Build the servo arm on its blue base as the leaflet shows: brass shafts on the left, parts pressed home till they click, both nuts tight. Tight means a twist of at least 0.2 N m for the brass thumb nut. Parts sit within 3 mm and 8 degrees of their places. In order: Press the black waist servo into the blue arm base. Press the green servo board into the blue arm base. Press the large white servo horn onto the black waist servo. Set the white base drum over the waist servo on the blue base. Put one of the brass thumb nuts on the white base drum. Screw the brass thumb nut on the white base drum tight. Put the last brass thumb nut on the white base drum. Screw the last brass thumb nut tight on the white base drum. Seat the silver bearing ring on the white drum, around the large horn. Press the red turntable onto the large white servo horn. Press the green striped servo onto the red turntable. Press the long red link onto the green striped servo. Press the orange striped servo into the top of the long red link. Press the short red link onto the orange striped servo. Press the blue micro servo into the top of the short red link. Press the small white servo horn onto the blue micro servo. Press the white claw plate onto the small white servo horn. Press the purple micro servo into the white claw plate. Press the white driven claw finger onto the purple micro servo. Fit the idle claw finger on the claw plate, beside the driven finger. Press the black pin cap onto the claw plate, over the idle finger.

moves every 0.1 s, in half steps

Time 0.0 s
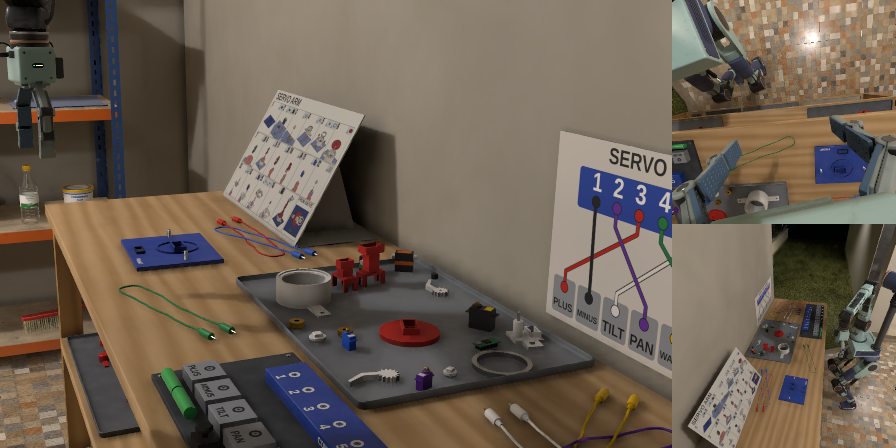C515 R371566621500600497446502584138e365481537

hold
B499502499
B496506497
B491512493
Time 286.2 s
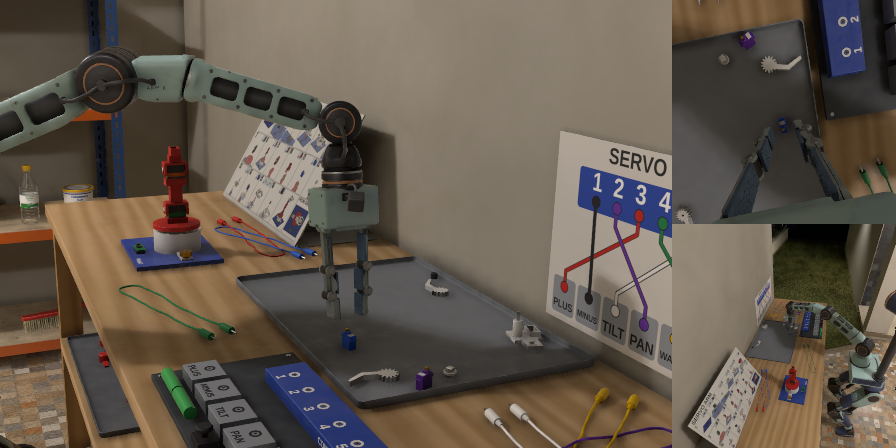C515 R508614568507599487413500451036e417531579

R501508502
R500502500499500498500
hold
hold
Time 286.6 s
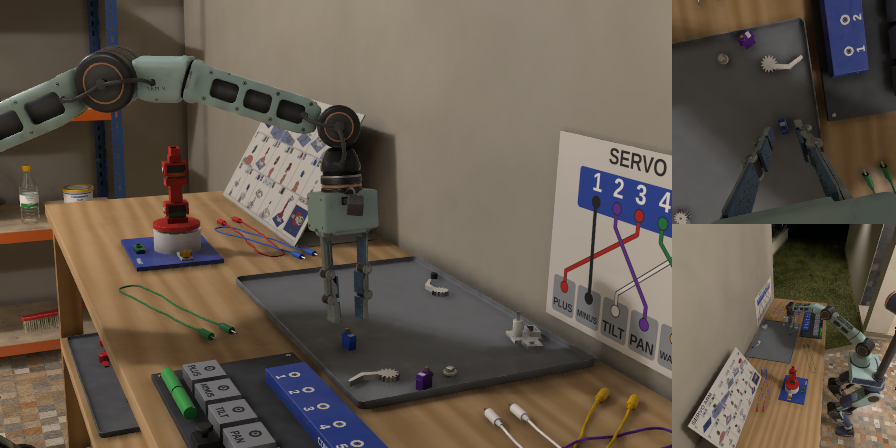C515 R508615568508599487413500451036e417531579

hold
R501502502500500500492
R503514501500498500500
R503526501
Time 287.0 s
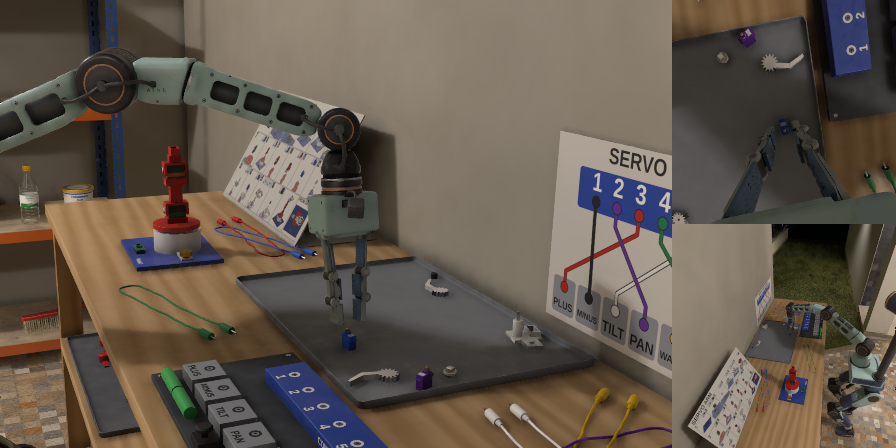C515 R508617568508599487413500451028e417531579

R503532501
R501532502
R500526500
R500516500
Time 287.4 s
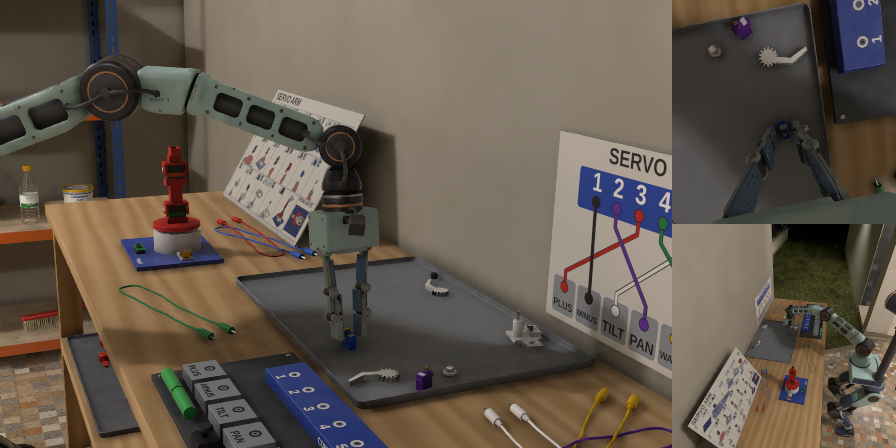C515 R509623568508599487413500451028e418534579

R500508500
hold
hold
R500500500500500500472
hold
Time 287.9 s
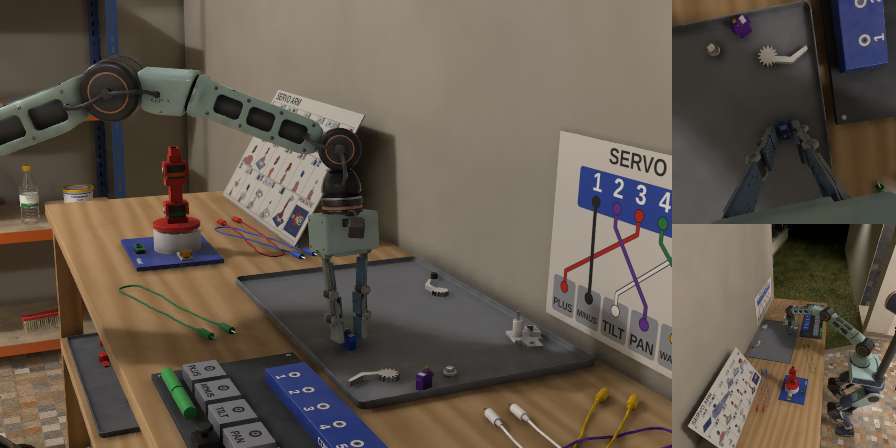C515 R509624568508599487413500451027e418534579

hold
hold
hold
hold
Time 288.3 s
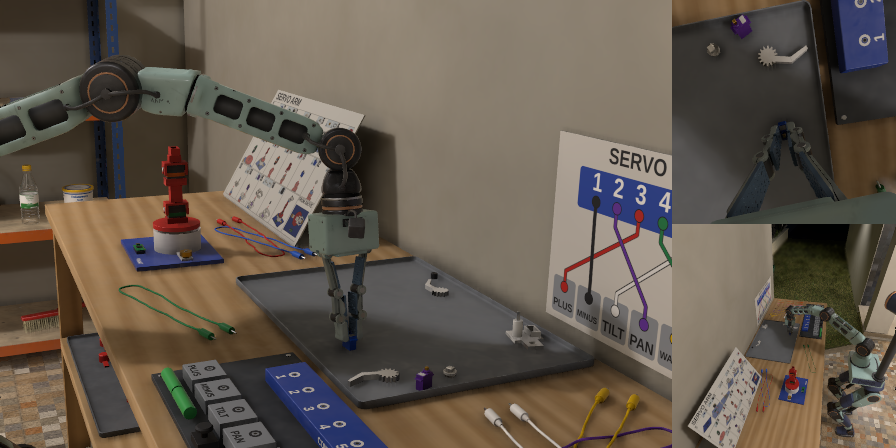C515 R509624568508599487413500451012e418534579

hold
hold
R498478501
R495456508
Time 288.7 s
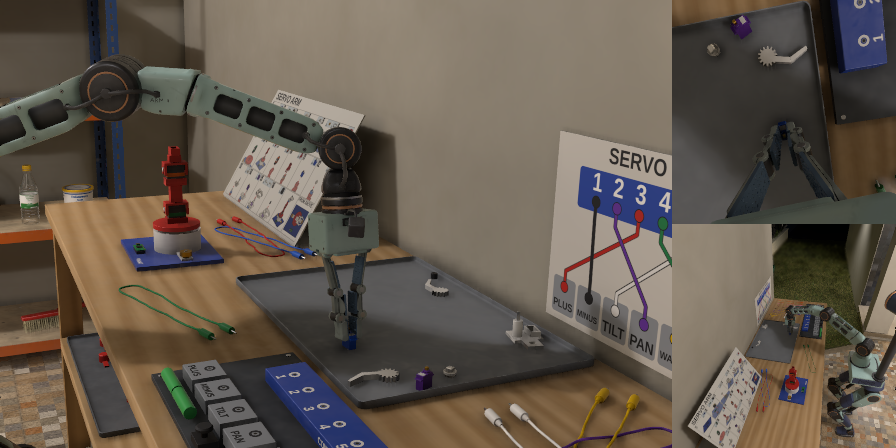C515 R509622568508599486413500451011e418533580

R481440526
R466438548
R454434565498502501500
R444436576
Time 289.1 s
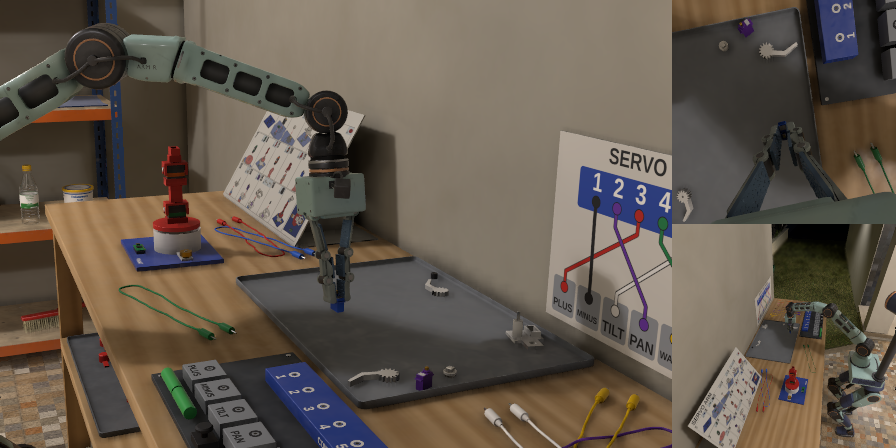C515 R502609578508599486413501451011e411520584

R439440587501502502500
R436444589501504502500
R437448590
R435450591499502503500
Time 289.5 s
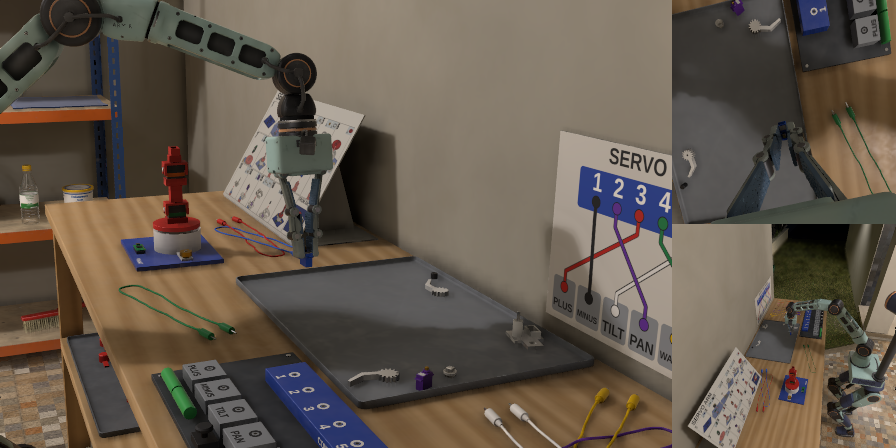C515 R489597597508599486412501453011e399506592

R433452593501504502500
R433454593501504502500
R434456594
R436458593499504503500
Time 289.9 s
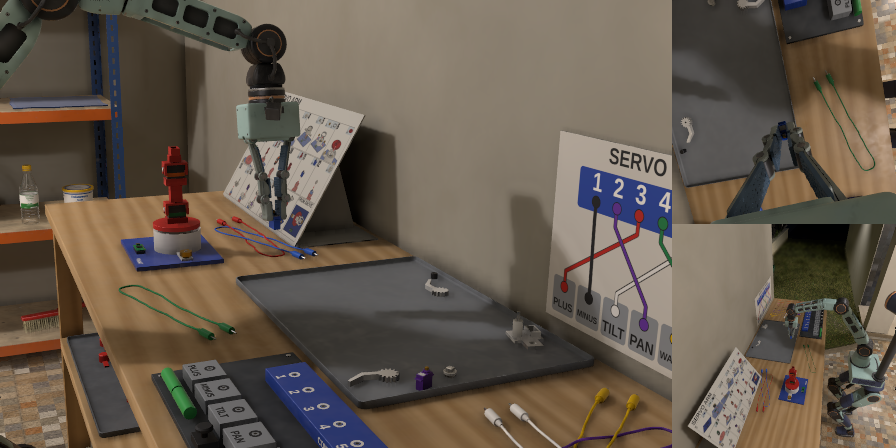C515 R474587617508599486411501455011e388497598

R435460591
R436460593500504500500
R433460595
R433462595501502502500
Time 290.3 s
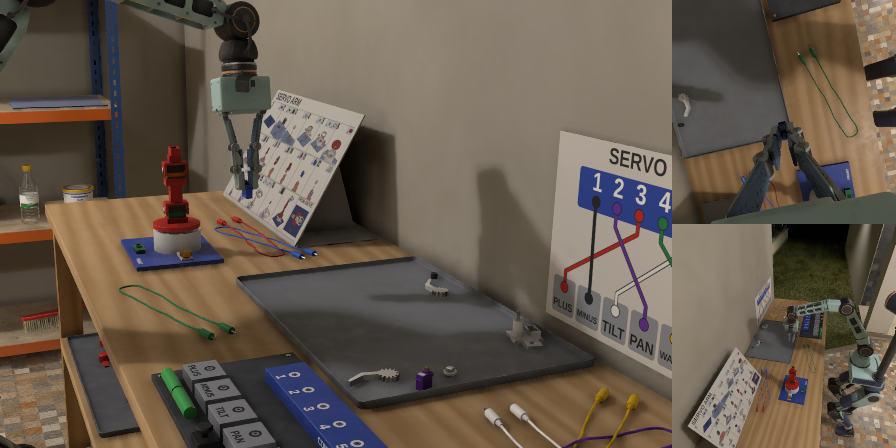C515 R460578637508599486410501457011e380493604

R433464595501504502500
R433466595
R431466596498504501500
R433468595
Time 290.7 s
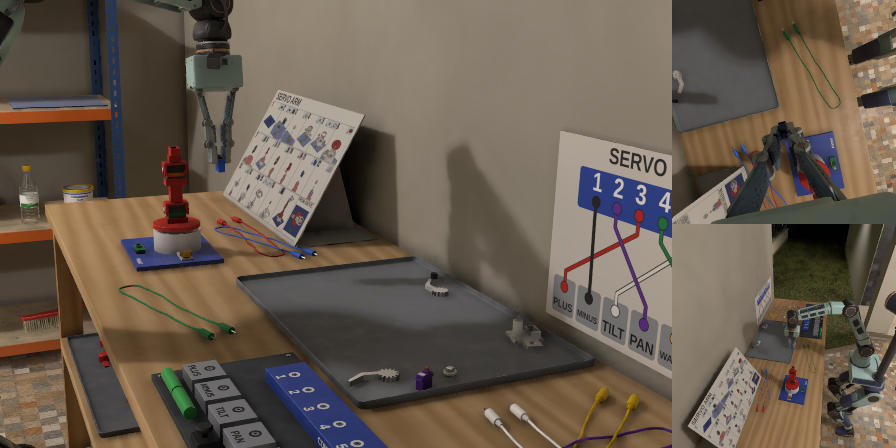C515 R445570658507599485409501460011e374492611

R434470597501502502500
R432472598501502502500
R433474595
R434478594500502500500
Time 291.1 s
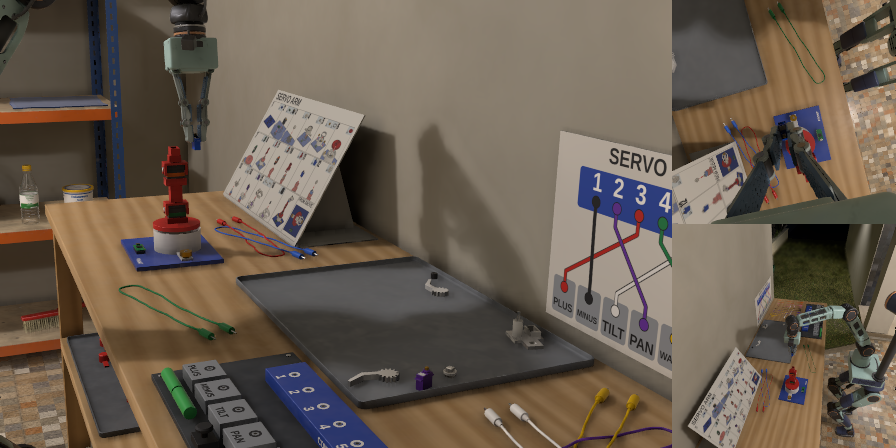C515 R430564679506599485408500461011e372494620

R437486588
R447494577
R462502555
R474512538
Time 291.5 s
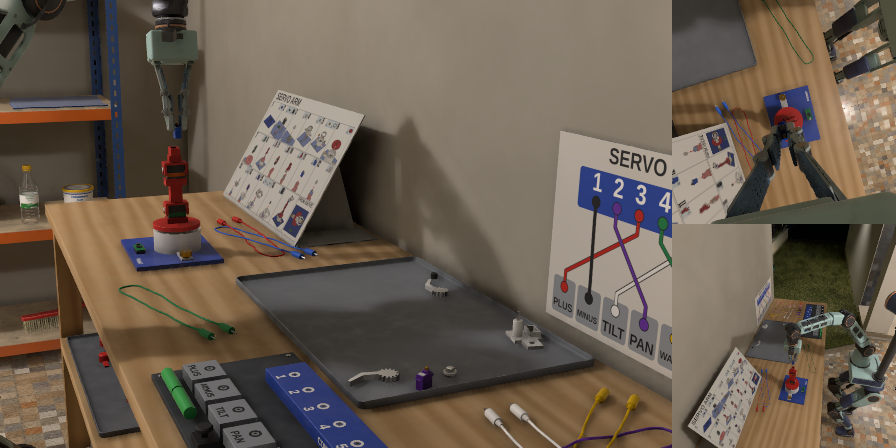C515 R418562695506599485408500462011e371499630

R487516518
R496514505
R500508500
hold
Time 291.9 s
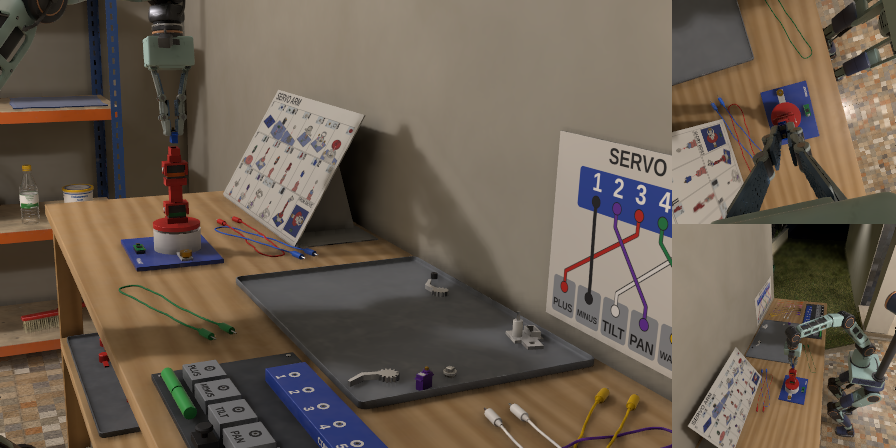C515 R416565698506599485408500462011e371500631

R500500500500502500500
hold
hold
hold
R502504499
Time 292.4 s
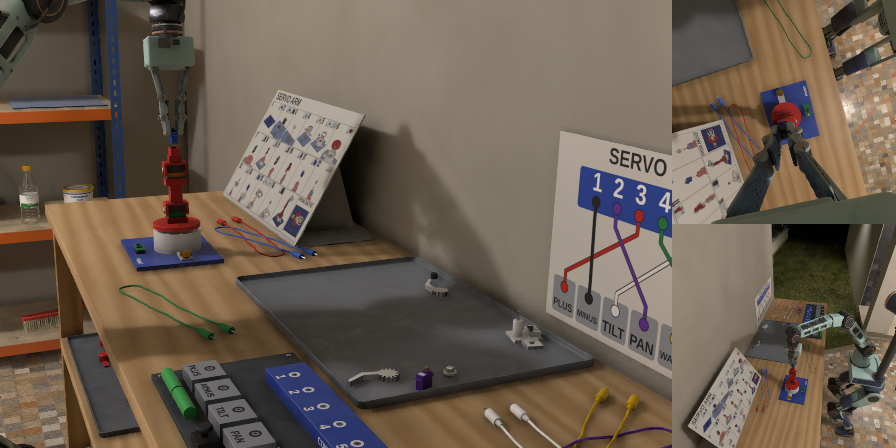C515 R416565698506599485407500463011e371500631

R503508501
R501510502
R500510500
R500510500
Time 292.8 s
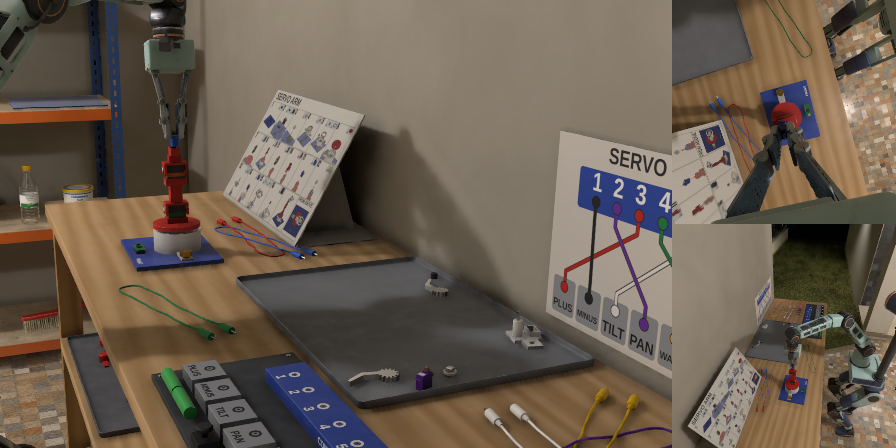C515 R416567698506599485407500463011e371500631

R500508500
R500510500
R500510500
R500510500
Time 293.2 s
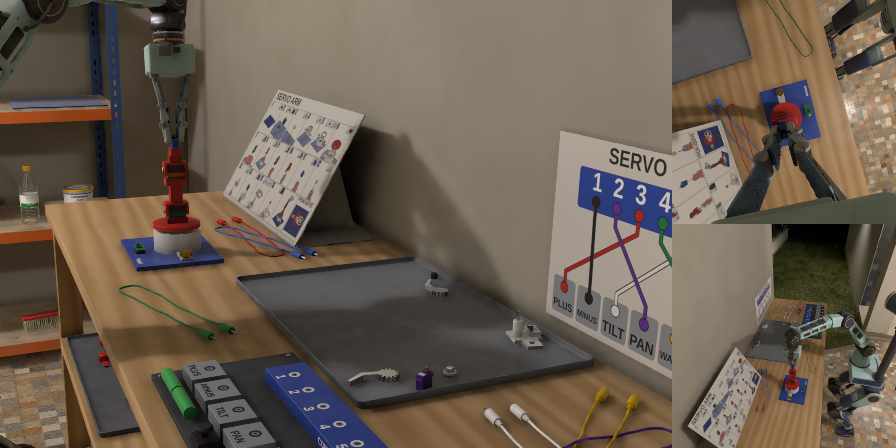C515 R417569698506599485407500463011e371500631

R500508500
hold
hold
R500510500
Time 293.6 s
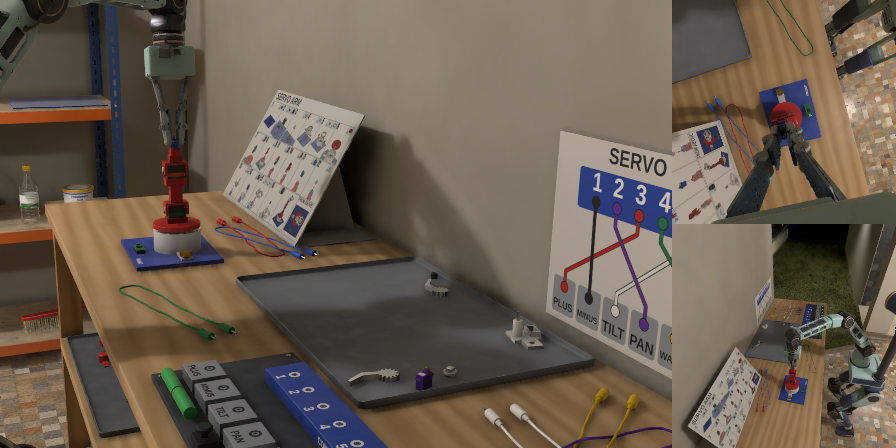C515 R417570698506599485407500463011e371500631

R499516498
R501522497500500500500
R502526499
R503526501
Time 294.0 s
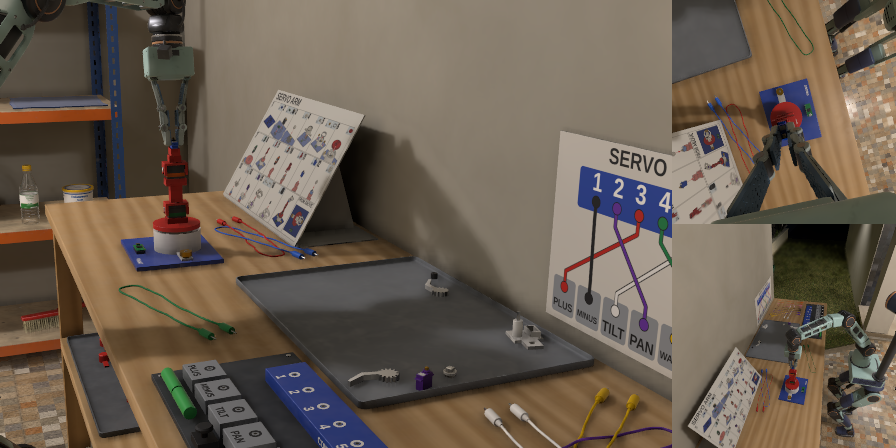C515 R416570698506599486407501463011e371499630

hold
R501518502
R501510502
R501502502
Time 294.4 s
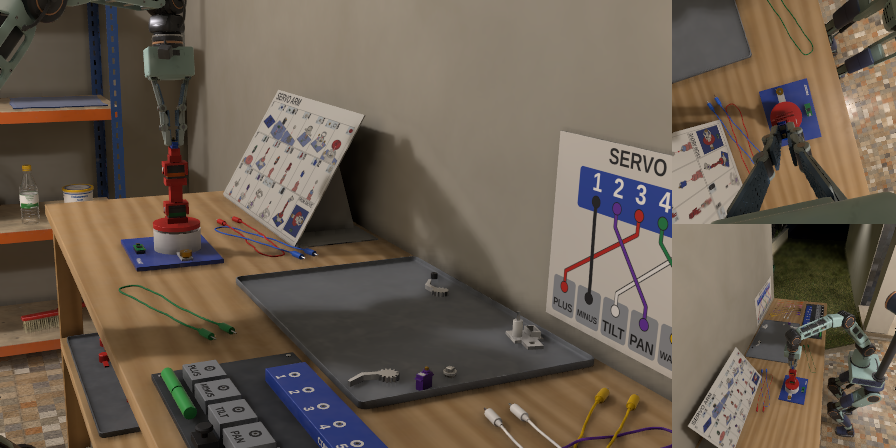C515 R416570698506599486407500463011e371500631

R502496499
hold
hold
R500496500
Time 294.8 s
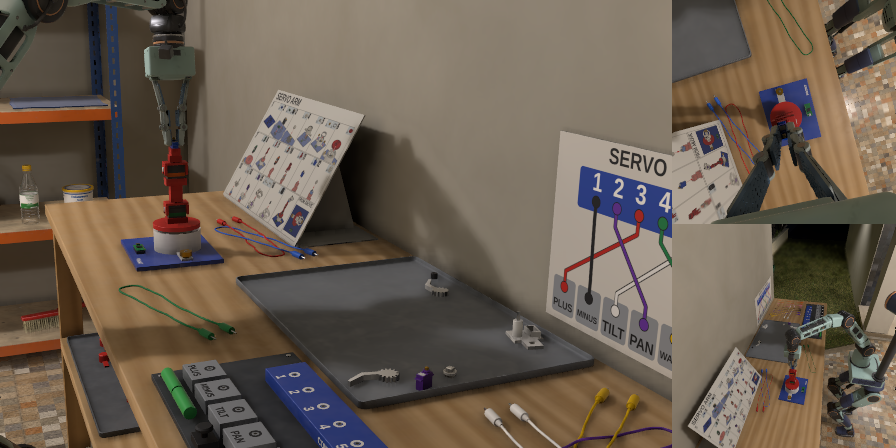C515 R416570698506599486407500463011e371500630

hold
hold
R499500498500500500500
hold
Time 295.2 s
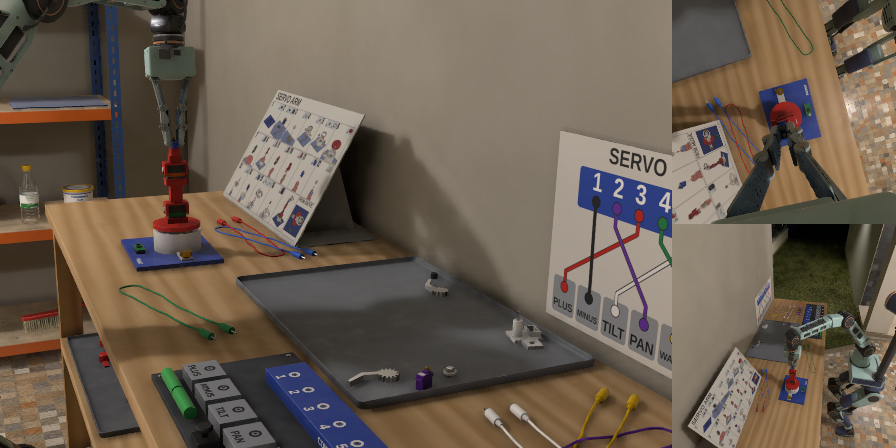C515 R416570698505599486407500463011e371500630

hold
hold
R500500500500500500510
hold
hold
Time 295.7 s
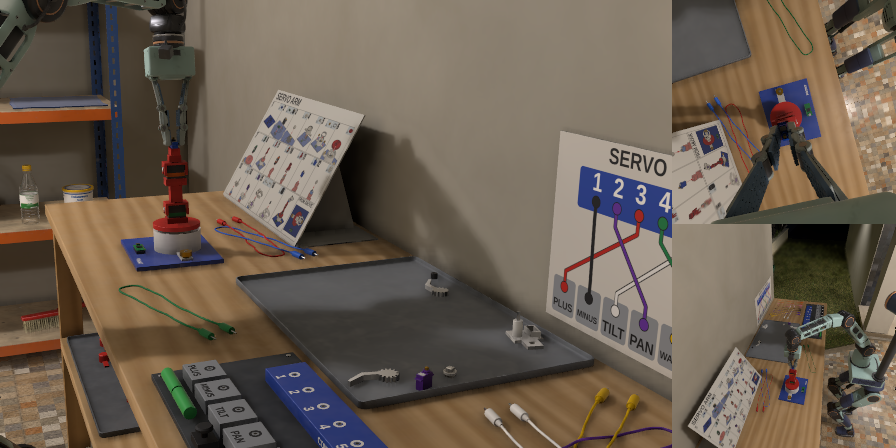C515 R416570698506599486407500463020e371499630

hold
R500500500
R500484500
R500462500499500498500
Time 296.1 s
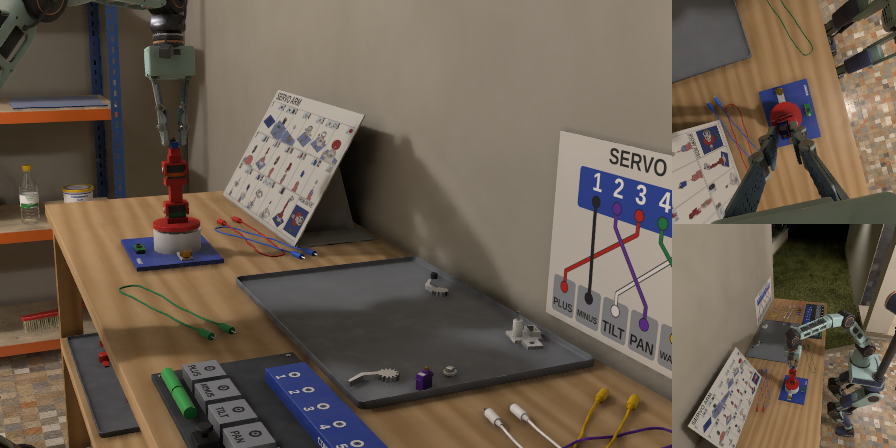C515 R417569698506599486407500463022e371499630

R517460482499502498500
R544478458500506500500
R568500432504514502500
R578514422507524503500
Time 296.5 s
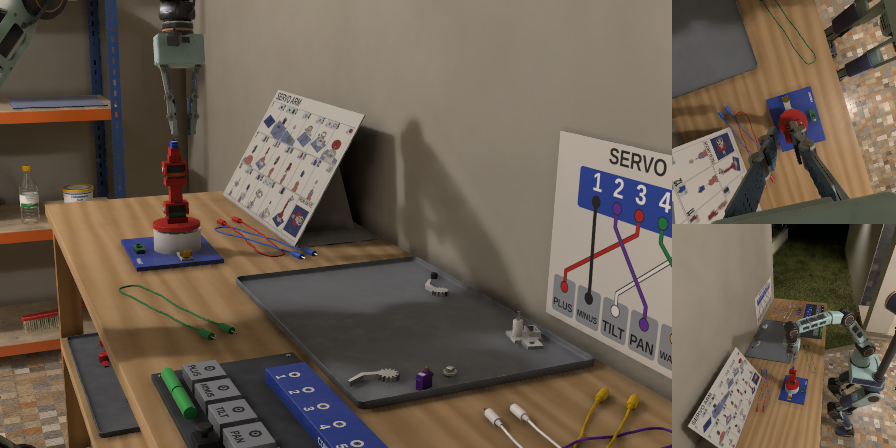C515 R425564690505599487405500468022e373498626

R581522415507530503500
R580528418508534502503
R582530417510538501500
R582530417510542501505
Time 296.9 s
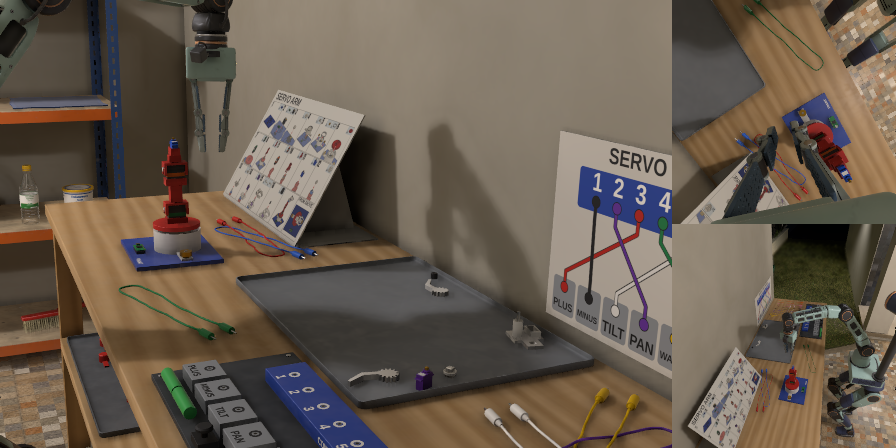C515 R442569672500600492400500492025e378496617

R582532417511544498500
R581534419511546498503
R582534417511546498500
R581536419511546495503
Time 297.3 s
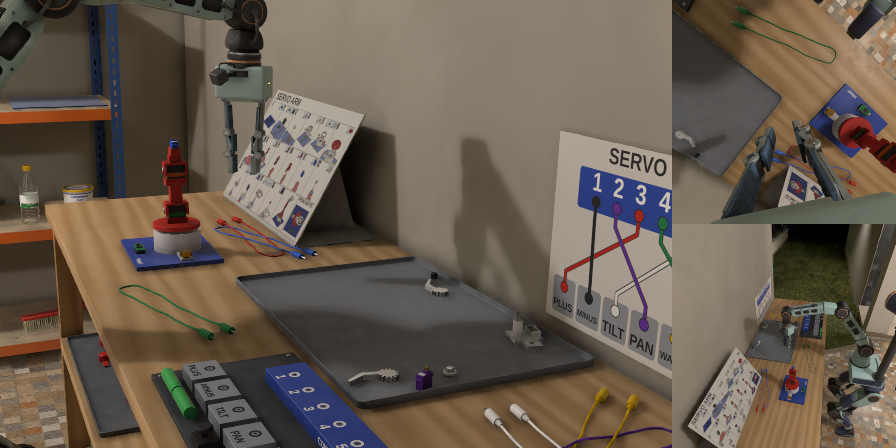C515 R460576654499600501403499526032e385498610

R582536417510550494500
R580536418510550494500
R581538419511548491500
R580538418511548491500
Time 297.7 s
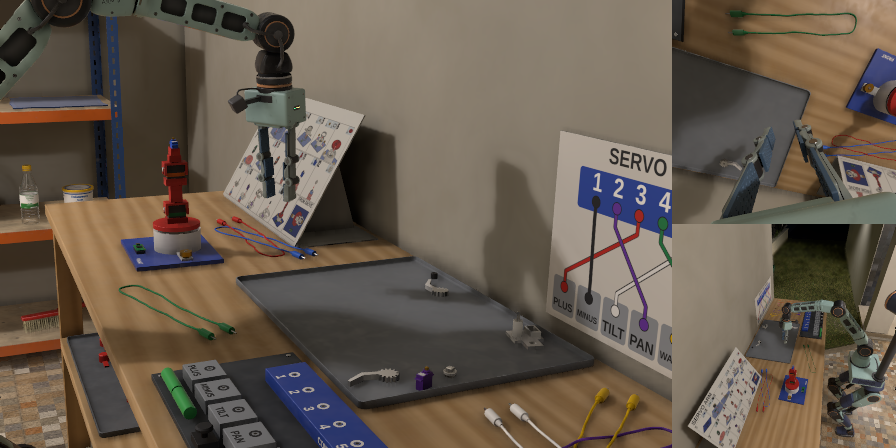C515 R478584636506600508419500559035e392501603

R580538418508548490500
R583540418508548490500
R580542420505544490500
R577542420505542490500
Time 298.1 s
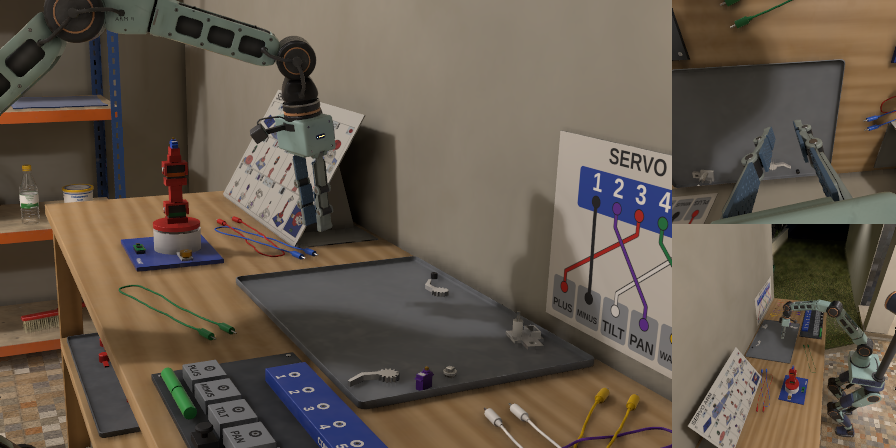C515 R496593618515598510445500584035e400508598

R578544422504540488500
R580546420502540489500
R577546424502536489500
R575548428501530490500
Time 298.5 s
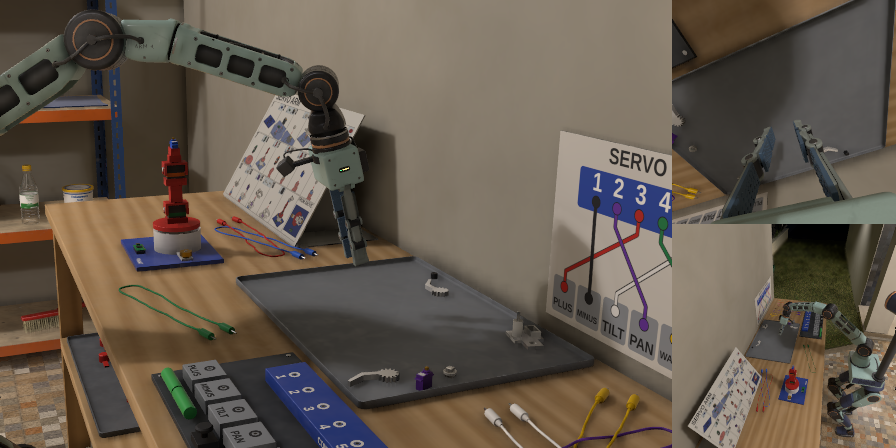C515 R513603601524597508472500596035e410519593

R563546436500522493500
R550542452501514494500
R535536466500508496500
R523530480
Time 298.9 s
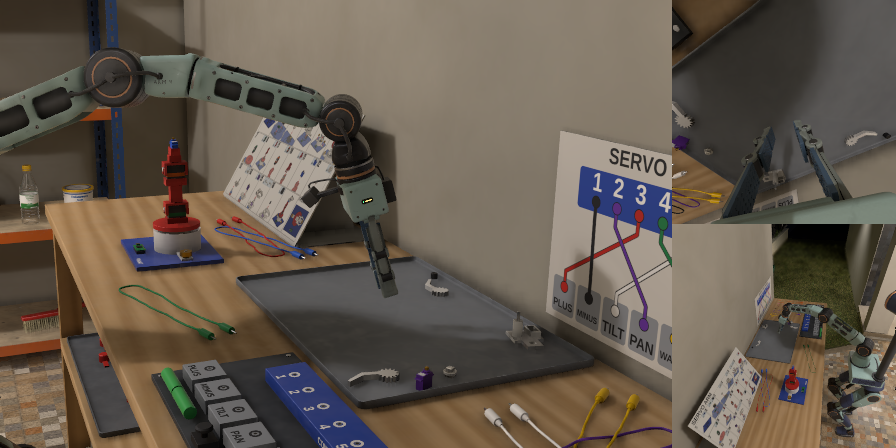C515 R524612589528596505484500599035e418533589

R512520492
hold
hold
hold
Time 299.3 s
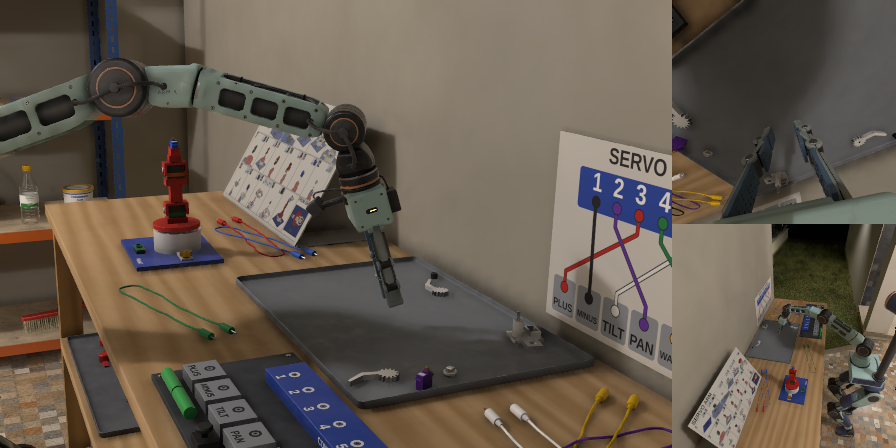C515 R526614588529596504484500599035e419535588

hold
hold
R498500501
hold
hold
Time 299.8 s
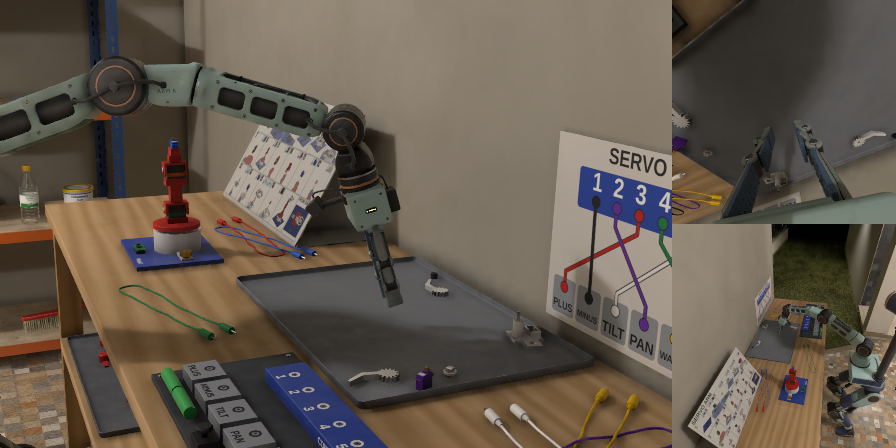C515 R526614588529596504484500599035e418535588

hold
B500498500
B500494500
B500488500
B500483500
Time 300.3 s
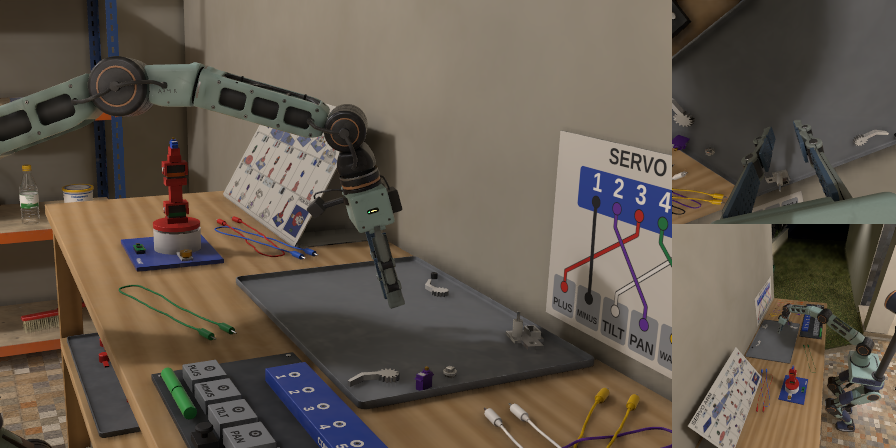C515 R526614586529596504484500599035e419535586

B500478500
B500474500
B500470500
B500467500
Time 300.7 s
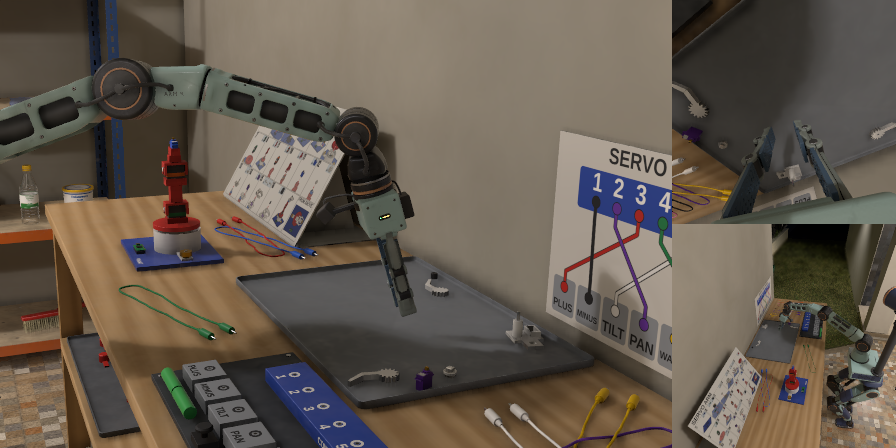C515 R531614576529596504484500599035e424535576

B500465500
B500464500
B500464500
B500464500
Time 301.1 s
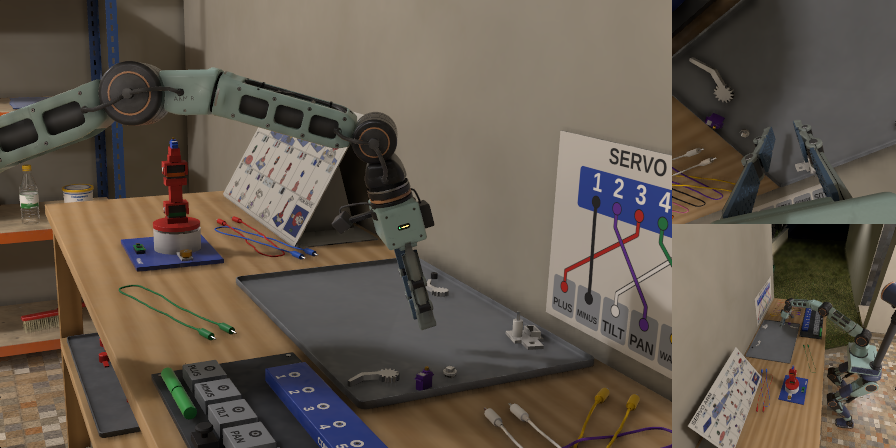C515 R537614562529596504484500599035e430535562

B500466500
B500468500
B500472500
B500476500
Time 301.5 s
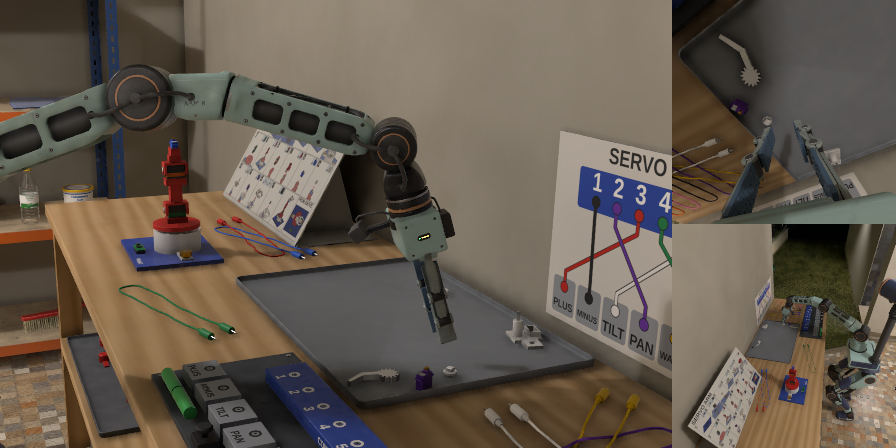C515 R543614549529596505484500599035e436535549

B500480500
B499485500
B499491500
B500496500
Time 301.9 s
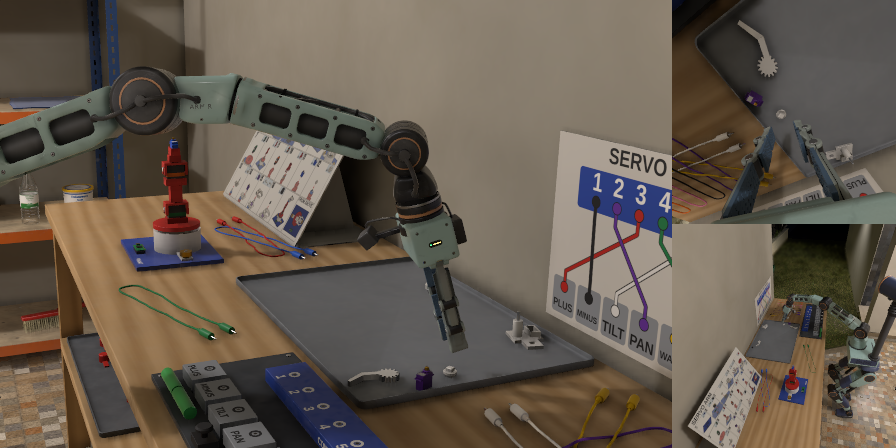C515 R546614543529596505484500599035e439535543

hold
hold
hold
hold
